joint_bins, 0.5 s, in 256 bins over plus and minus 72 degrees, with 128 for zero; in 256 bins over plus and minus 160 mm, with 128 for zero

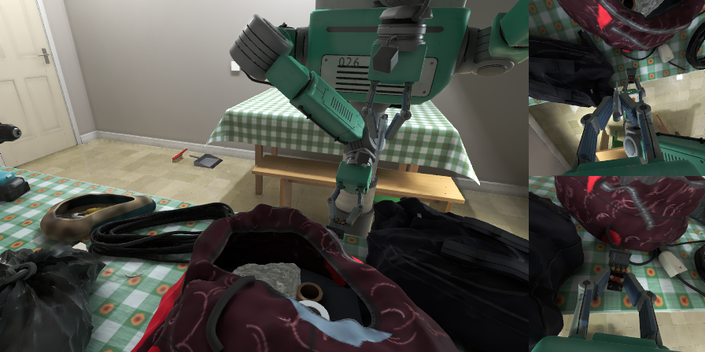R joints 94 -4 51 113 37 93 143, 454 -21 63, 81 -12 -57, -14 -99 0, 24. L joints 120 8 65 85 -58 -76 66, 506 25 280, 0 0 -100, 0 -100 0, 11. Torso joints 322. Base. Camera 1013 -6 421, -85 -30 -43, -33 94 1

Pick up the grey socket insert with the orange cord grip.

142 144 114 146 97 101 119 0 123 103 132 107 131 126 134 0 129 128 128 128
